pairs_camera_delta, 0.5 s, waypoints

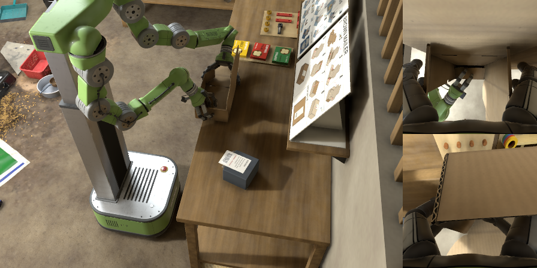R 51 -104 1998, 59 59 55, 23 -77 59, 47, tips 18 -30 131, 18 33 132, -18 29 130, -18 -29 131. L 97 -264 2130, -18 97 -14, 97 15 -18, 126, tips 18 91 136, 18 -90 136, -18 -91 135, -18 91 135. Base. Camera 2286, -4 -65 -76

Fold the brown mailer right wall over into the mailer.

R: position x=-2 y=+11 z=+2 rotation rx=-2.6 ry=+0.0 rz=+0.3 grip=-4 thumb thumb_x=+0 thumb_y=+2 thumb_z=-1 index index_x=+0 index_y=-6 index_z=-2 middle middle_x=+0 middle_y=-8 middle_z=-2 ring ring_x=+0 ring_y=+7 ring_z=-2 | L: position x=+0 y=+1 z=-1 thumb thumb_x=+0 thumb_y=+0 thumb_z=+0 index index_x=+0 index_y=+0 index_z=+0 middle middle_x=+0 middle_y=+1 middle_z=+0 ring ring_x=+0 ring_y=+0 ring_z=+1 | base forward=+0 left=+0 turn_left=+0.0
